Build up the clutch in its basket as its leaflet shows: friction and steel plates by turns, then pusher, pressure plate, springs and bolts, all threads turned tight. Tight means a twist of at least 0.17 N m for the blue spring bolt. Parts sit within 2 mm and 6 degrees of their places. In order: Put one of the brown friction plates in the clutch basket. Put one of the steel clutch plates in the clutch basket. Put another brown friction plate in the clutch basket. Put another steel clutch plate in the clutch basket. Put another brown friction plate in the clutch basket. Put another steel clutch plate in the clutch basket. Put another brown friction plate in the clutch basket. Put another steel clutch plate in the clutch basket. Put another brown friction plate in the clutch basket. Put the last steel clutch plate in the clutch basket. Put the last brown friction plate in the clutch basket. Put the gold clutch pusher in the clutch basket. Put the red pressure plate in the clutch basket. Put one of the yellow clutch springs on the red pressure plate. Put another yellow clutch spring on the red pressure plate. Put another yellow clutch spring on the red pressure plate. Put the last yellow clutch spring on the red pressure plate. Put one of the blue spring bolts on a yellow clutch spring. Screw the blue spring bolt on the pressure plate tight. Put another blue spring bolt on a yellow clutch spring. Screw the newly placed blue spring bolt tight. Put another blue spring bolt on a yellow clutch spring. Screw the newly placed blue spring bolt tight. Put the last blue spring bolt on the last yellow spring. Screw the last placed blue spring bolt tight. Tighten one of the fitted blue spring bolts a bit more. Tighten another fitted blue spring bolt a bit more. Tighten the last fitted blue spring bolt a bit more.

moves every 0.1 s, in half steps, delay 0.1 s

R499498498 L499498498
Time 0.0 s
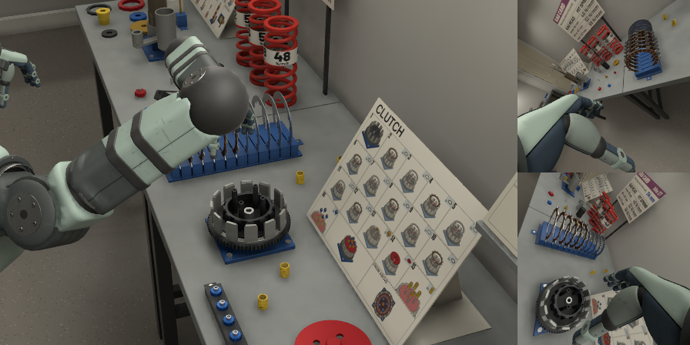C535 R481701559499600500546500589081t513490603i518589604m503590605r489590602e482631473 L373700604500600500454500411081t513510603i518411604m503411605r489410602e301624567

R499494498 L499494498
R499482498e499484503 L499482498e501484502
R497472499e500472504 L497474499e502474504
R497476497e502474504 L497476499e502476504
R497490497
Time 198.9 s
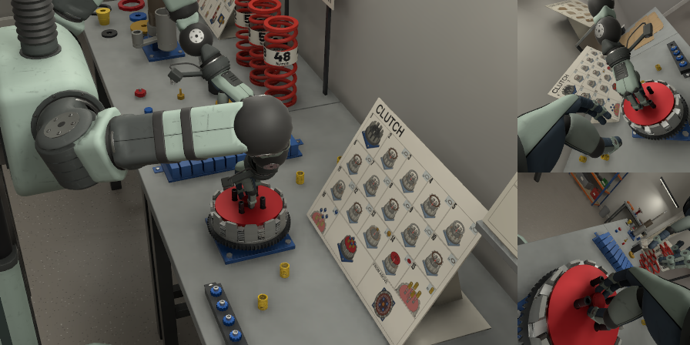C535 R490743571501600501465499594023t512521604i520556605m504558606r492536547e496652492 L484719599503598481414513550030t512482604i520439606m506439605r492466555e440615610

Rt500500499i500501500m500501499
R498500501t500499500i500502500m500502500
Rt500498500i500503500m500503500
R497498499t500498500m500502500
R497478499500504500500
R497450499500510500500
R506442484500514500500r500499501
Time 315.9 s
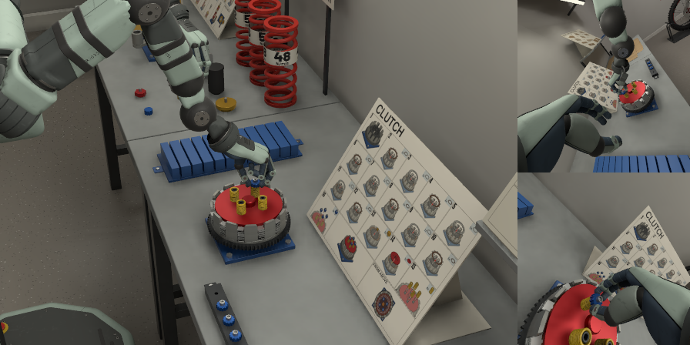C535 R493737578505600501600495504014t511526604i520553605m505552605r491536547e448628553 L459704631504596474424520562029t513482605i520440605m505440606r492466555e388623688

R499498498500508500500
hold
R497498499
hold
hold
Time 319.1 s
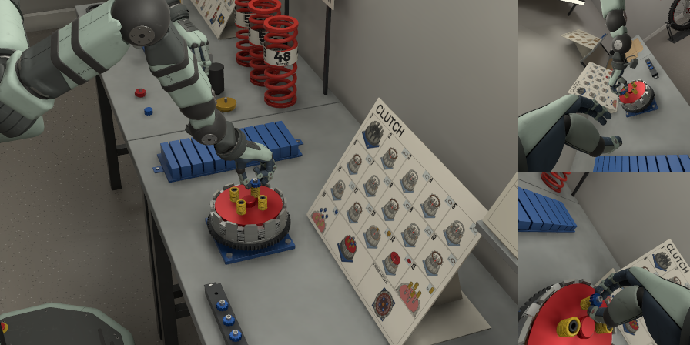C535 R494737578505600503586495551018t512524604i520555605m505554605r491533556e450629535 L459704631504596474424520562029t513482605i520440605m505440606r492466555e388623688

Rt501505499i499497499m500498499
Rt502518494i498491497m499492497r500500498
Rt503528487i498485494m499487493
Rt504530486i498484494m499487493r500500497
Rt504530486i497483493m500486493
Ri496483493r500500498
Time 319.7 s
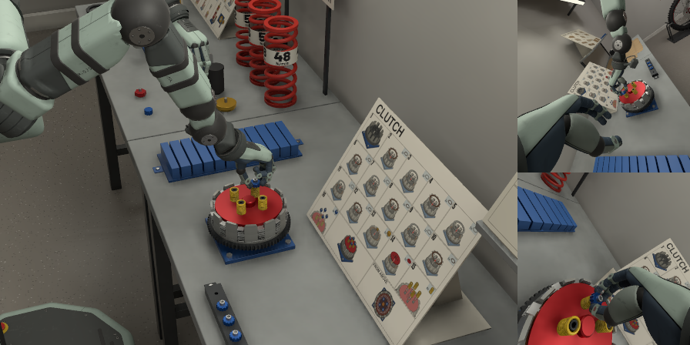C535 R494737578505600503586495551013t512527604i520553605m505552604r491534553e450629535 L459704631504596474424520562029t513482605i520440605m505440606r492466555e388623688

R498498501500504500500t504528487m500487494r500500498
R498498501500510500500t504527488i498484494r500500498
R497498499500514500500t503523490i499486495m499490495r500500498
R497498499502514499500t503517494i500489497m499493497r500501498
R498498501500514500500t503516495i499490497r500501498
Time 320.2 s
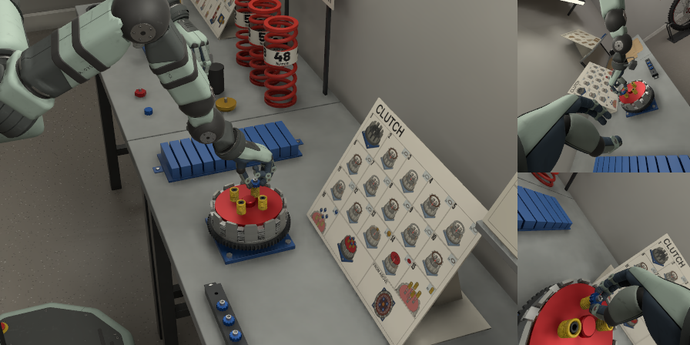C535 R494737578505600503590495544014t511526604i520553605m506552604r491534550e449628537 L459704631504596474424520562029t513482605i520440605m505440606r492466555e388623688

R497498499499514498500t503515495m499493498r500501498
R497498499499514498500i498491497m499494498r500501498
R498498501500514500500t504515495
R498498501500512500500r500501499
R497498499500514500500
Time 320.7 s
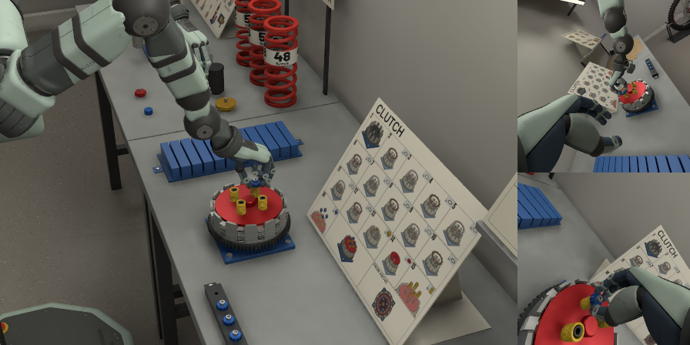C535 R494737578505600502595495532014t510526604i520553605m504552605r491535547e449628542 L459704631504596474424520562029t513482605i520440605m505440606r492466555e388623688

R497498499500514500500t506519493i498489496m500492496
R498498501500514500500t506521492i498487495m500491496
R498498501500514500500t507524491i497485495m500490496
R498498501499512498500t508524490m500490496
R498498501499508498500i497486495
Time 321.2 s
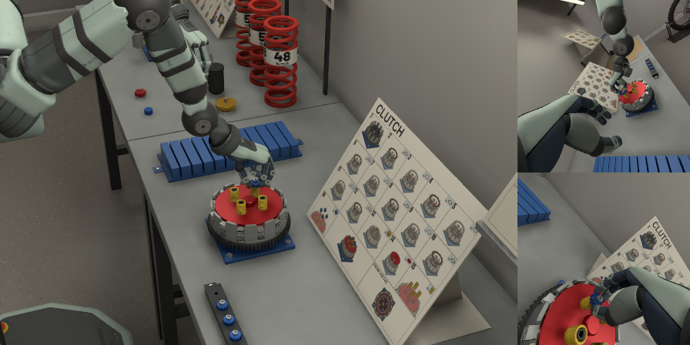C535 R493737578505600501598495519012t509527604i520553605m505551605r491536547e449627546 L459704631504596474424520562029t513482605i520440605m505440606r492466555e388623688

Rt509523491m500491496
Rt509521492i498487495
Rt509519493m500492497
Rt510518494i497489496m500493497
Rt510517494i497489496m500494497
R497498499500502500500t510516494i497490496
R497498499500504500500
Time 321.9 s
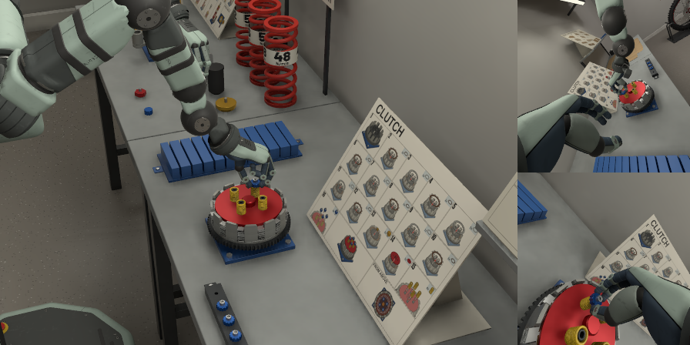C535 R493737578506600501598494517013t510526604i520553605m505551605r491536547e449627548 L459704631504596474424520562029t513482605i520440605m505440606r492466555e388623688

R497498499500506500500i498489496
R497498499500508500500t506521492i498487495m500491496
R497498499500508500500t506524490i498485495m500490495
R497498499500508500500t506525490m500489495
R497498499500508500500
